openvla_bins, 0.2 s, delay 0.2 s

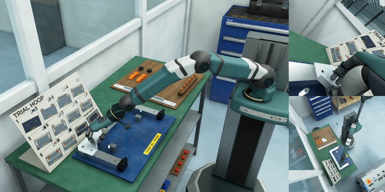R -222 204 1235, -23 80 55, -93 -1 -37, 12, tips 15 33 124, 22 60 125, 4 61 125. Base. Camera 1746, 1 -83 -55

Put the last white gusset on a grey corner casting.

128 127 128 128 128 128 34 128 128 128 128 128 128 128 128 128 128 128 128
